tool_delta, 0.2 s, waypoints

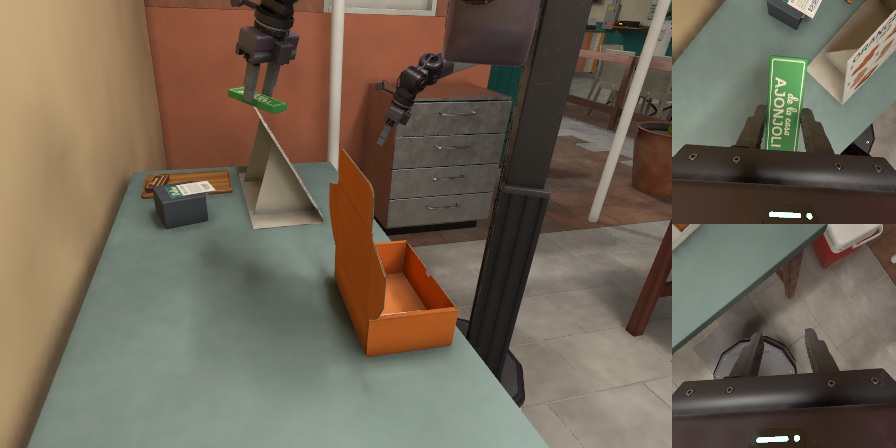R 167 400 1424, -36 92 12, 30 0 95, 48. L -145 166 886, -26 95 19, 59 0 80, 39. Base. Camera 1314, 2 45 89, 100 -4 0

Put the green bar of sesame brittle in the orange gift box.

R500501500500500500500 L501501499500500500496 B442497562
